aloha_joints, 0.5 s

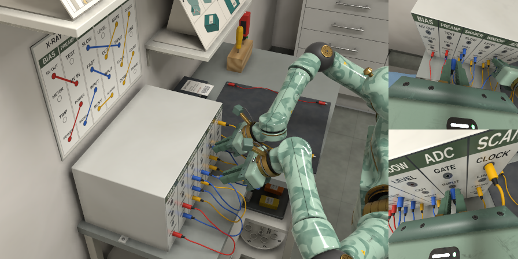R joints 137 -3 -114 91 -135 82 -101, 614 68 984, 77 0 -64, -1 -100 0, 12. L joints 151 65 -108 135 -135 91 -135, 525 259 1070, 76 1 -64, 1 -100 -1, 12. Torso joints 188. Base. Camera 311 1010 1891, 29 -71 -65, -93 -38 0
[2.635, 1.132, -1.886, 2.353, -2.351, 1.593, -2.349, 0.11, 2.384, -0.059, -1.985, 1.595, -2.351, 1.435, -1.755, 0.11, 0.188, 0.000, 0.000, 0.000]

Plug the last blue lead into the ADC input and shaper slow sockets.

[2.632, 1.131, -1.887, 2.349, -2.352, 1.589, -2.350, 0.00, 2.362, -0.066, -1.993, 1.537, -2.347, 1.407, -1.784, 0.00, 0.188, 0.000, 0.000, 0.000]
